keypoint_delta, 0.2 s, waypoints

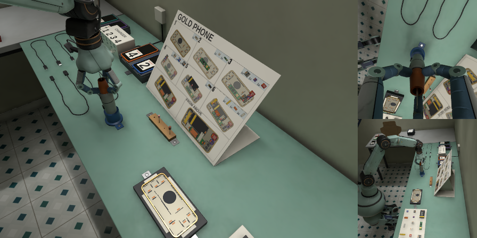R -216 430 493, 0 100 -1, 86 0 51, 24, tips 0 -20 131, 18 8 132, -16 12 132. Base. Camera 561, 1 75 66, 100 -1 0

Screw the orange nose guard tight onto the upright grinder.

R499500500511500512490500484t500506497i489497494m509492494 B500500500
